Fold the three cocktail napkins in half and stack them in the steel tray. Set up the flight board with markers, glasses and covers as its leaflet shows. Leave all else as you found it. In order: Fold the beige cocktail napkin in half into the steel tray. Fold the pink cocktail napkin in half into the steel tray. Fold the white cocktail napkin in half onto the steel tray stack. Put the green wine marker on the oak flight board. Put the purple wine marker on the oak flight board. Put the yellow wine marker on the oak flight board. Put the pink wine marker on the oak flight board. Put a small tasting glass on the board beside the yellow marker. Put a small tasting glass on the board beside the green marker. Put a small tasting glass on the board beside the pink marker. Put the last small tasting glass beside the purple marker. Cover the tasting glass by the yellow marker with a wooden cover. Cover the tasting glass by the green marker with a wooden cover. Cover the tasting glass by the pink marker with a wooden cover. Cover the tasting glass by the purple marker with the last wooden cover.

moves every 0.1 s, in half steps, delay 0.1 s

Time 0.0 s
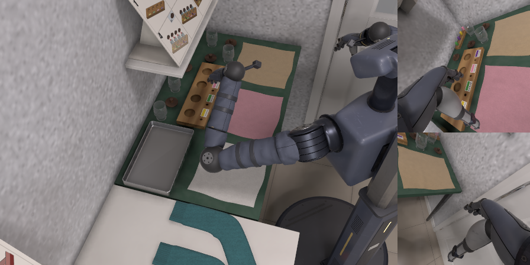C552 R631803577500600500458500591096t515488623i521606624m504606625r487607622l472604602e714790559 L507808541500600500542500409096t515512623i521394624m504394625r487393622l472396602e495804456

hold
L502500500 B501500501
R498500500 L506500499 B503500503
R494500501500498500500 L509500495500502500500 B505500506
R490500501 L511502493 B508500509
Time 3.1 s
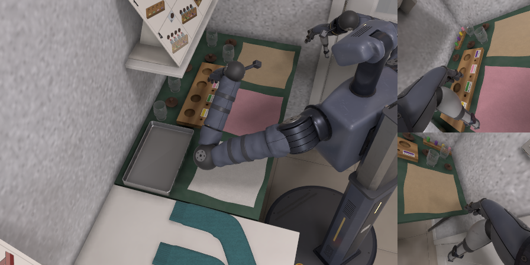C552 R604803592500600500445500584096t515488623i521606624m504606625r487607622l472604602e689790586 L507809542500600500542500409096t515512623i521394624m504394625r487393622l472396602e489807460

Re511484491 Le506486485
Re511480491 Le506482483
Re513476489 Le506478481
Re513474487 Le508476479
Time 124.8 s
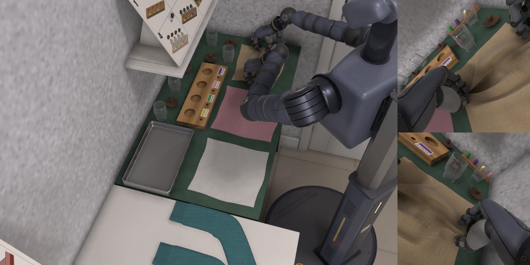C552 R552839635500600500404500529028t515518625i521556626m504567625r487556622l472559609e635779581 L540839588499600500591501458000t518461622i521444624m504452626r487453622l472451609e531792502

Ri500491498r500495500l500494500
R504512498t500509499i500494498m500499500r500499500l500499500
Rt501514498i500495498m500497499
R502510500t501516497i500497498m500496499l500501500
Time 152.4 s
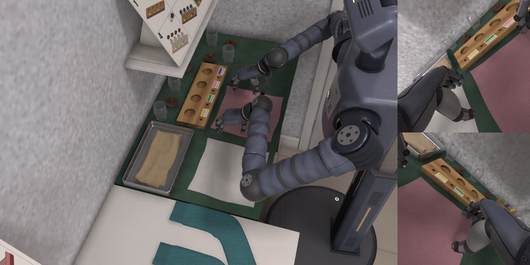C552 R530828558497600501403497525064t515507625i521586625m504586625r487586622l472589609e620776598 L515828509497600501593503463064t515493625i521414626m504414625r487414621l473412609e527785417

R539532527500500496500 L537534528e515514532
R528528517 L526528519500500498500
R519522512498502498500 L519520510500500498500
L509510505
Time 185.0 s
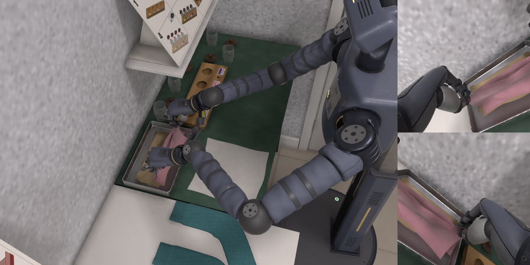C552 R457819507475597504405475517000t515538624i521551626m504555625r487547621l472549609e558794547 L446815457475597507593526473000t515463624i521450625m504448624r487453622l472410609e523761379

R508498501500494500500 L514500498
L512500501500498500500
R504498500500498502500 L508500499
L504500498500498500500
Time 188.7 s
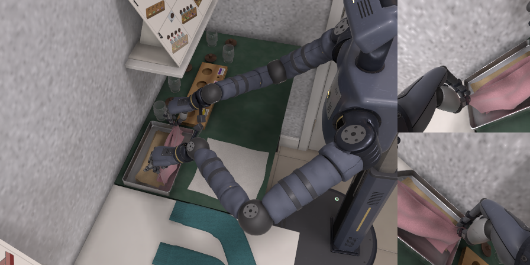C552 R457818508476597504404476512000t515538624i521551626m504555625r487547621l472549609e558794548 L447814457476597506594525477000t515463624i521450625m504448624r487453622l472410609e523761379

R491506505 L485512504500504500500
R491508505500504500500 L485512506
R489508505500504498500 L485512506500504498500
R490508503 L485512504
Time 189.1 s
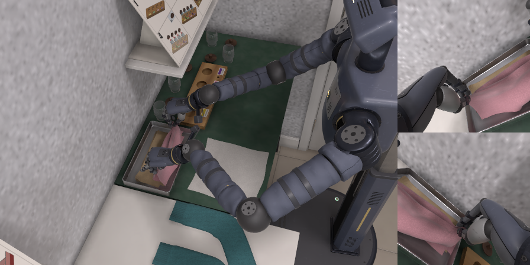C552 R455820509477597503404477515000t515538624i521551626m504555625r487547621l472549609e557793547 L444817458477597506594524474000t515463624i521450625m504448624r487453622l472410609e522762382

R490508503500502498500 L486510502498502500500
R492508503 L485512504498502500500
R489508505500502500500 L485512506500502498500
R489508505500502500500 L485512504500502498500
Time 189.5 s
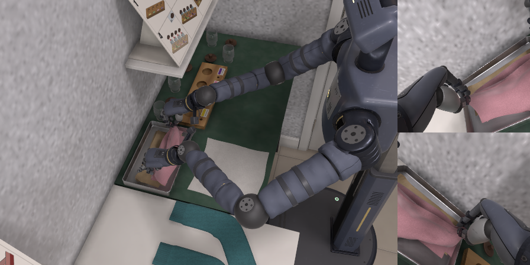C552 R453822509479598504404478516000t515538624i521551626m504555625r487547621l472549609e555792546 L441820459478597506593523472000t515463624i521450625m504448624r487453622l472410609e521763385

R487508505500502498500 L485512504
R487508505500502498500 L485512504500502500500
R490508503500502498500 L486512502500502498500
R490510503498502498500 L485512504498502498500
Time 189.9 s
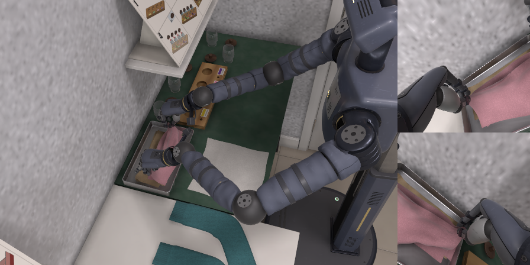C552 R450824511480598504404479518000t515538624i521551626m504555625r487547621l472549609e554791544 L438823460479598506593522471000t515463624i521450625m504448624r487453622l472410609e520763388

R488510503 L485510504
R488510503500502498500 L485512504500502498500
R489510505500502498500 L485512504500502498500
R488510503 L486512502e492494517
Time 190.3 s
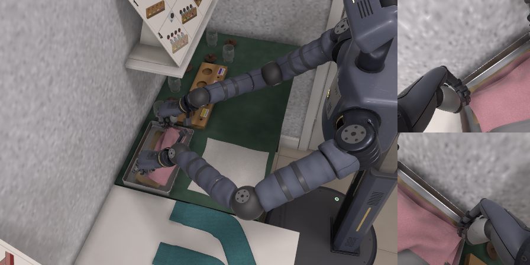C552 R448826511481598504404481519000t515538624i521551626m504555625r487547621l472549609e552790542 L435825461481598506593520470000t515463624i521450625m504448624r487453622l472410609e518764391

R488512503500500498500 L486512502498500498500e492494519
R488512503500500496500 L485512504
R487512505498500496500 L487516505498500496500
R487510505 L487516505
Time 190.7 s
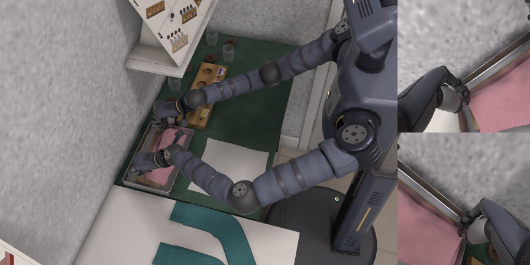C552 R445829512483599504403483519000t515538624i521551626m504555625r487547621l472549609e550788540 L432828462483598505593518469000t515463624i521450625m504448624r487453622l472410609e517763396

R487512505498502498500 L488512503498500498500
R490510503 L490512503
R492508501500500498500 L490510503500500498500
R494506501 L492508501
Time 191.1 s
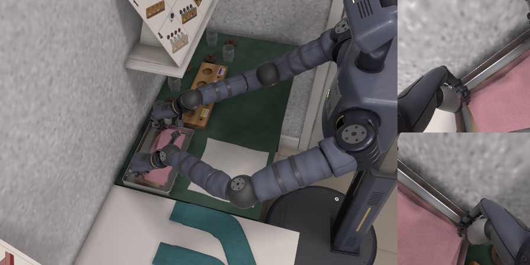C552 R442831513485599503403485520000t515538624i521551626m504555625r487547621l472549609e548786538 L429831463485599505594516469000t515463624i521450625m504448624r487453622l472410609e516764400

R494504501500500498500 L494504501500500498500
hold
R500500500
hold
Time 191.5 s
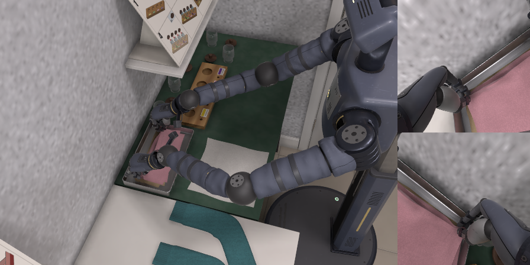C552 R441832513487599503403486520000t515538624i521551626m504555625r487547621l472549609e547785537 L428832463486599505594514469000t515463624i521450625m504448624r487453622l472410609e515764403

hold
R500500500
R498500500
R496500500500498500500 L500500500500498500500
R494500499500496500500
R494500499 L500502498500498500500
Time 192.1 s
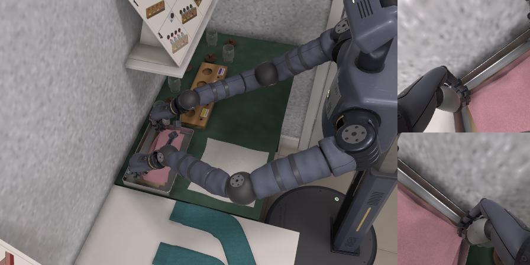C552 R441832513487599503403486519000t515538624i521551626m504555625r487547621l472549609e546785537 L428832463486599505594515469000t515463624i521450625m504448624r487453622l472410609e516764403

R494500501500496500500 L500502498500496500500
R492500499
R492502501500496500500 L500500500498496500500
R494502499500496500500 L500502498
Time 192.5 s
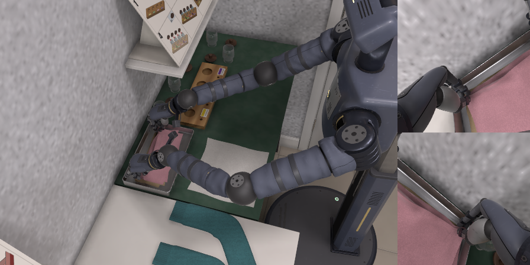C552 R439832513487599503402486517000t515538624i521551626m504555625r487547621l472549609e545784536 L428833462486599504595515471000t515463624i521450625m504448624r487453622l472410609e516764403

R494500501500496502500 L498500498500496500500
R494500499 L498500498
R494500499500498500500 L500500498500498500500
hold
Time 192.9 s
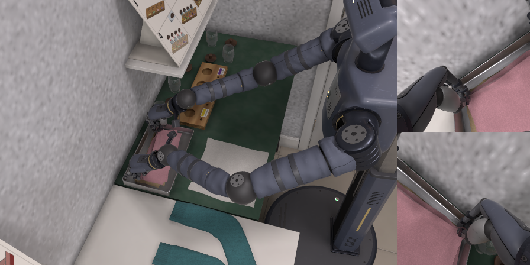C552 R438833513486599502402486514000t515538624i521551626m504555625r487547621l472549609e544783536 L427833462486599503595514474000t515463624i521450625m504448624r487453622l472410609e516764403

R496500500500498500500 L500500500500498498500
hold
hold
hold
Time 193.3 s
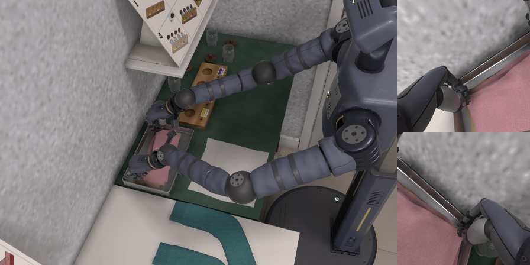C552 R437833513486599502402486513000t515538624i521551626m504555625r487547621l472549609e544782535 L427833462487599503596513475000t515463624i521450625m504448624r487453622l472410609e516764404

hold
Rt501504499i500498499m500503500r500505501l499505501 Lt501496498i500501499m500497500r500496500l500505501
Rt501495500i500511501m500508500r499514501l499512501 Lt500504500i500490501m500490501r499489501l500512502
Rt500489501i500515500m500512501r499517500l500519501 Lt500510501i500485501m500487501r500482500l501515501
Rt500488501i500515500r501512500l501515500 Lt500512502i500484501m500488501r500483500l502514499
Ri500509499r501509499 Lt500508501i500489499r500490499l500509499
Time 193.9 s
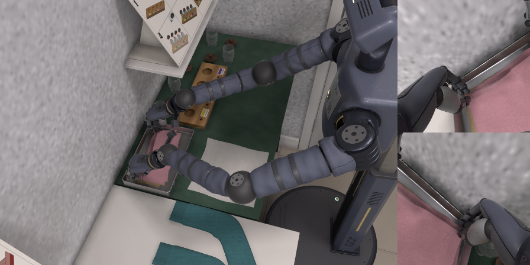C552 R437833512486599502402486513010t515534624i521558626m504562625r487559622l471560610e544782535 L427833462487599503596513475009t515466624i521443626m504440625r487444622l472421611e516764404

Rl501504499 Li500495499r500495500l500504499
Ll499501500
hold
hold
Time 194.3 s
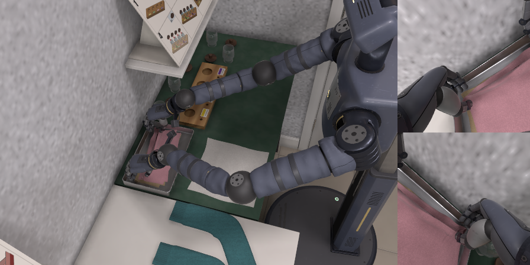C552 R437833512486599502402486513026t515526625i521567625m504567626r488567621l473570609e544782535 L427833462487599503596513475026t515474625i521433625m504433625r487433622l472430610e516764404

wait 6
R500490500t500493500i500507500m500507500r500507500l500507500 L500492500t500507500i500493500m500493500r500493500l500493500
R500480500 L500482500500500502500
R502470500500500502500 L502468500500500504500r500494500
R506464501499502506500 L506462499501500506500
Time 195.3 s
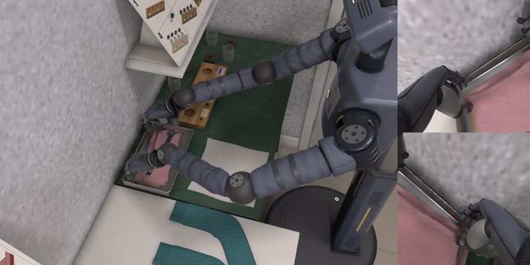C552 R437830512486599502402486513037t515521625i521573625m504573626r488573621l473576609e544782536 L427831462486599503596514475037t515479625i521427625m504427625r487427622l472424610e515764403

R514460498501504510500e513512526 L513460495503500508500
R519462494503504512500 L519464494503500512500
R519472494503504510500 L519470494503500512500
R515482496501504506500 L515480496503500508500e505494472
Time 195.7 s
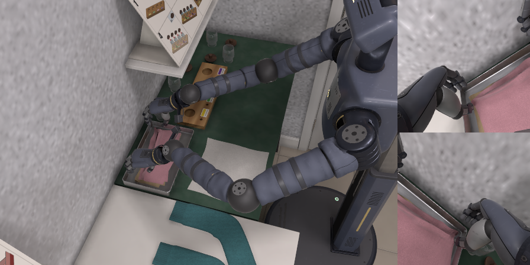C552 R440822512478598503404478515040t515519625i521574625m504574626r488574621l473577609e546784541 L430822461479598505594522475040t515480624i521426625m504426625r487425622l472423610e516762396

R506490499500502504500 L506490499
hold
L500500500
hold
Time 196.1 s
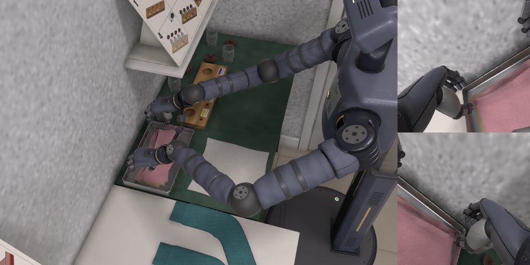C552 R441820512476597504404476517040t515519625i521574625m504574626r488574621l473577609e548786542 L431821461476597506594524475040t515480624i521426625m504426625r487425622l472423610e517761392

R502498498t500497500i500503500m500504500r500504500l500503500 L502500498t500504500i500497500m500496500r500496500l500497500
R510498497t500488500i500512500m500512500r500512500l500512500 L510500497t500512500i500488500m500488500r500488500l500488500
R523498496l500511500 L519498496500502500500
R535498492500500498500 L531496493l501493499
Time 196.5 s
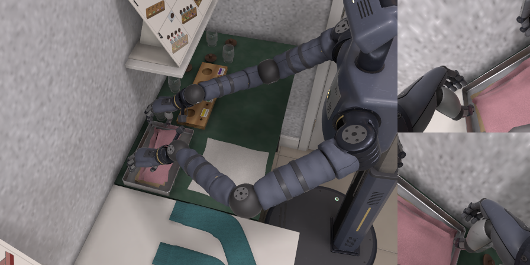C552 R442820511476597504404476517053t515513625i521581625m504581626r488582621l472585610e549786542 L432821460476597506594524475053t515487625i521419626m504419626r487418622l472414610e517761391

R547496489500502498500 L541496491500502498500
R560498487 L552496488500504496500
R570496484500502498500 L560496487
R574496482500502496500 L566498485498504498500l499498499
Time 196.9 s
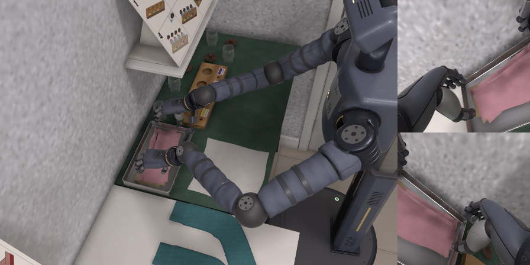C552 R453820509477597504404477518063t515507625i521586625m504586626r488586621l473588609e554792545 L442820458478597507593523473063t515492625i521414625m504414625r487414622l474415610e520762384

R574496482500502496500e535524514 L566498485498504496500e521492458
R574500482499502494500e533520514 L566498485499504494500e519490460
R574502484499504494500 L566500485499504494500l500498499e520492462
R572504482499504492500 L566506483497504494500
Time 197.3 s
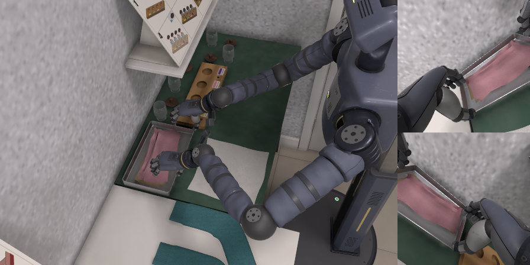C552 R469819505480598504404480520063t515507625i521586625m504586626r488586621l473588609e562797548 L456819455480598506593521470064t515493624i521414625m504414625r487414622l473416611e525761375

R572506482499502490500 L566506483497504492500
R572508482499502490500 L568508483497504490500
R572510482497504490500 L568510483497504490500l499496499
R570510482497504490500 L568510481497504490500
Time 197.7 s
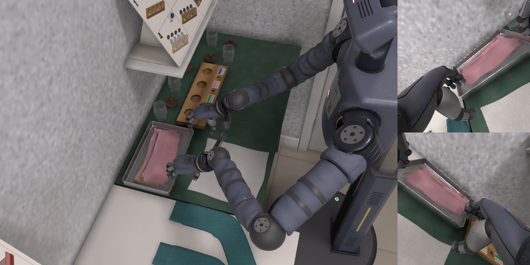C552 R485820501486599503404486522063t515507625i521586625m504586626r488586621l473588609e569802549 L471821451486599505593514467064t515493624i521414625m504414625r487414622l474417611e530760368

R571510480497502490500e528514499 L568510483497506490500e519490474
R573512480499502490500e528514499 L568514483495504489500e519490476
R570518484499502490500e532516498 L566516483495504489500e519496478
R566528483497502490500e537518496 L564528483497504492500e520504480
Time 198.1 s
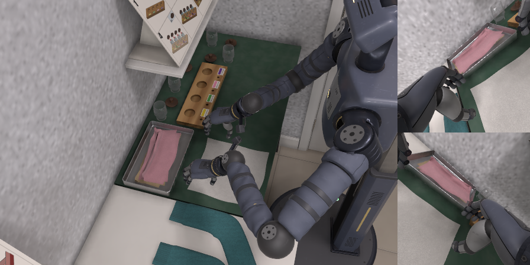C552 R501823497493600502403493524063t515507625i521586625m504586626r488586621l473588609e576806548 L486823448493600502593507464064t515493624i521414625m504414625r487414622l474416611e534759362

R560536485497502492500 L558536484497504494500
R548540487499502494500 L547540489499502494500
R535538492500502496500 L535540492
R523534494 L523532494498500496500
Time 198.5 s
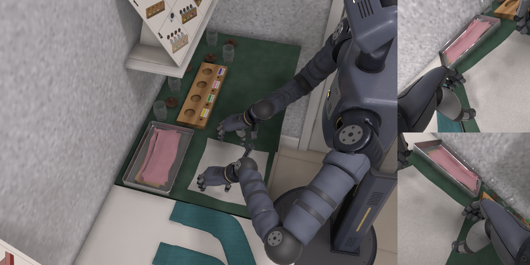C552 R513831494498600500403498526063t515507625i521586625m504586626r488586621l473588609e584810547 L497831445498600501593502462064t515493624i521414625m504414625r487414622l474416611e539761359

R517524496500500498500 L515522496
R508512497 L508512499
hold
R500500500
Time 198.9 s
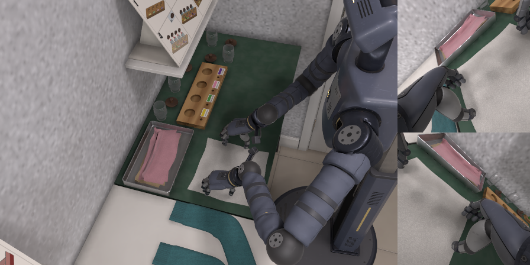C552 R516835493499600501403499526063t515507625i521586625m504586626r488586621l473588609e588811547 L500835444500600500593500462064t515493624i521414625m504414625r487414622l474416611e540763358

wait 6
R500502500 L498502500
R500508500 L498506500
R500512500 L500508502
R500514500 L500510502
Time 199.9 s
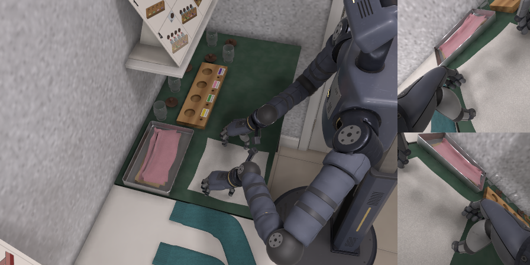C552 R516836493499600501403499526063t515507625i521586625m504586626r488586621l473588609e588811547 L500836444500600500593500462064t515493624i521414625m504414625r487414622l474416611e540763359

R498518500498502500500 L500510500
R498518500 L498510500
R498514500 L498508500
R498512500
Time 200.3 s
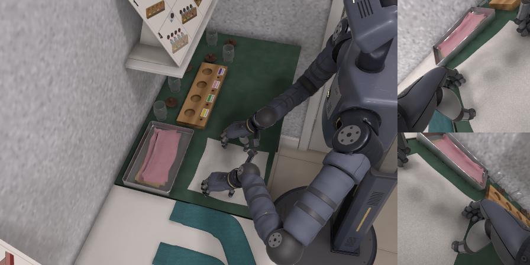C552 R516839493500600500404500527063t515507625i521586625m504586626r488586621l473588609e590811547 L500838444500600500593500462064t515493624i521414625m504414625r487414622l474416611e540764359

R500514500m500501500 L500504500
R502512500m500502500
R502508502t501501500 L498504500
Rt501501500 L498504500
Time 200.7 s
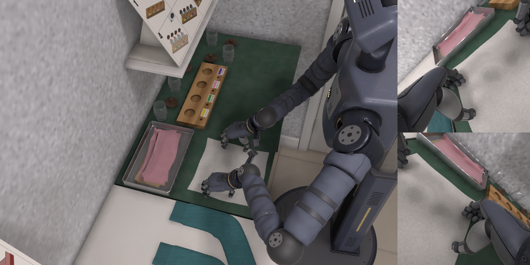C552 R515840493499600500404499527064t514507624i521586625m504585625r488586621l473588609e590811547 L500839444499600500593501462064t515493624i521414625m504414625r487414622l474416611e540765359

Rm500502501 L500504500
Rm500503501 L500504502
hold
Rt501501500 L498502500500502500500
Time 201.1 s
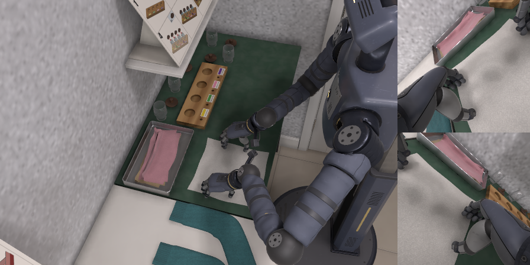C552 R515840493499600500404499527064t515507624i521586625m504585625r488586621l473588609e590811547 L500839444499600500593501462063t515493624i521414625m504414625r487414622l474416611e540765360

Rm500503501 L498504500
L500504500500500500500m500499500
hold
Rm500503501 L500506500
Rm500504501
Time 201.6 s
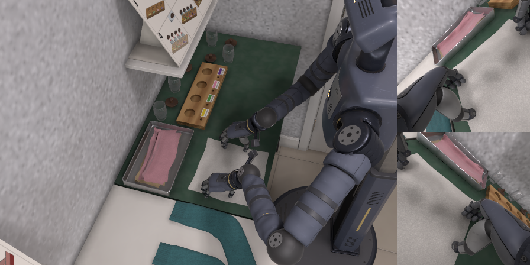C552 R516840493499600500404499527063t515507624i521586625m504586625r488586621l473588609e590811547 L500839444499600500592501462064t515493624i521414625m504414625r487414622l474416611e540765359

hold
L498504500
Rt501501501
Lm501499500
Lt501500500
Rt502501500m500504501
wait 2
Rt500504500i500495500m500496500r500495500l500496500 Lt500495500i500505500m500505500r500505500l499498499
Rm500495500 Ll499498499
R500506500i500495500r500495500l500496500 Li500505500l499498499
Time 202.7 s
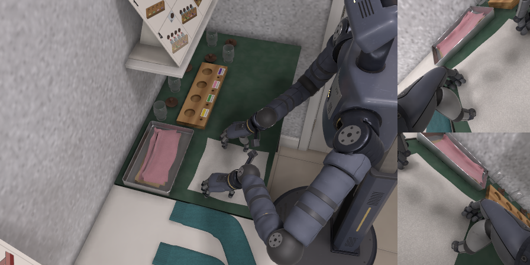C552 R516839493499600500404499527062t515508625i521584625m504585625r488584621l473586610e590811547 L500839444499600500592501462062t515492624i521416625m504415625r487416622l474416611e540765360

Ri500495500m500495500r500495500l500496500 Lt500495500i500505500m500505500r500505500l499497498
R500508500i500495500m500495500r500495500l500496500 Li500505500r500505500l499497498
Ri500495500m500499500r500495500l500496500 Li500505500m500505500r500505500l499495498
Rt501500500i500495500r500495500l500497500 Lt500495500i500505500m500505500r500505500l499492498
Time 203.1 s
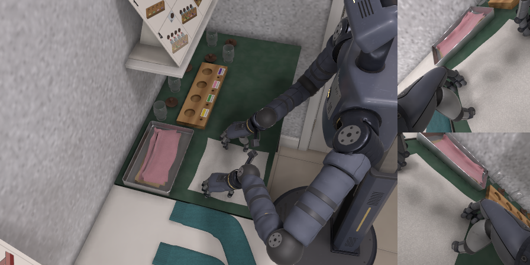C552 R515839493499600500404499527058t515507625i521578625m504584625r488578621l473581609e590811547 L500839444499600500592501462054t515490624i521422625m504419625r487422622l474417611e540765360

Ri500495500r500495500l500496500 L500506500i500505500m500505500r500506500
Ri500495500r500496500l500496500 Lt500495500i500505500m500505500r500506500
Ri500495500r500496500l500496500 Li500505500m500505500r500506500
Ri500495500r500496500l500496500 Lt501494500i500506500m500505500r500506500
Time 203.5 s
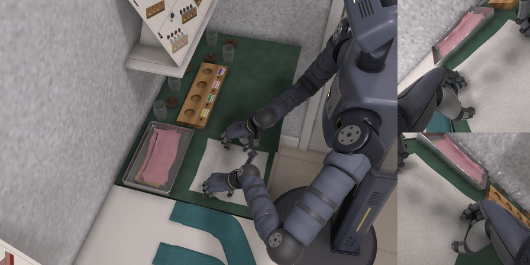C552 R515840493499600500404499527056t515507624i521572625m504584625r488572621l473576609e590811547 L500839444499600500592501462049t514489624i521426626m504423625r487429622l472410609e540765360

Ri500495500r500496500l500496500 L500506498i500506500m500505500r500506500
Ri500494500r500496500l500496500 Lt501494500i500507500m500505500r500506500
Ri500493500m500501500r500496500l500496500 Lt500495500i500503499m500505500r500506500
Rt500505500i500497499m500499500r500502500l500501500 L502506498t500495500m499505500r500506500
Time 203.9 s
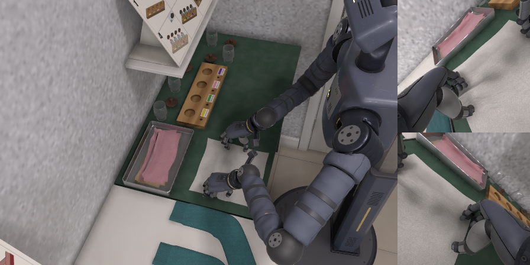C552 R515839493499600500404499527055t515506624i521570626m504583625r488567621l473571609e590811547 L499839444499600501592502462041t515484624i521428626m505429625r487436622l472410609e540765359

Rt500510500i500494499m500497500l500501500 Lt500495500m499505500r500506500
Rt500513500i500493498m500496500 L500504498t500495500m500505500r500506500
Rt501513499i500493498m500496499r500500501l500499500 Lt500495500i500499500m500505500r500506500
R500510502t501513499i500494499m500495500r500498500l500498500 Lt500494500m500505500r500506499
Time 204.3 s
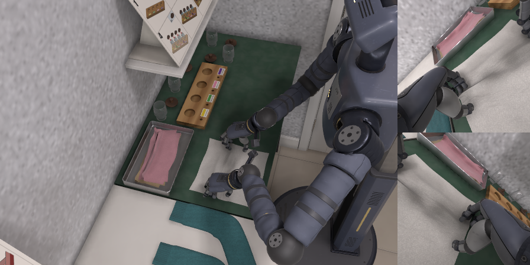C552 R516839493499600500404499527048t515510625i521565625m504582625r488570621l473572609e590811547 L500839444499600500592501462034t515481625i521431625m504434625r487443622l472410609e540765359

Rt501512499m500495500r500497500l500497500 Lt500494500m500505500r500506499
R498508504t501512499i500497500m500495500r500497500l500497500 L496506500t500493500m500506500r500506500
Rt501511499i500496500m500494500r500496500l500496500 Lt500492499i500499500m500506499r500505500
Rm500494500 Lt500496499m500506499r500504500
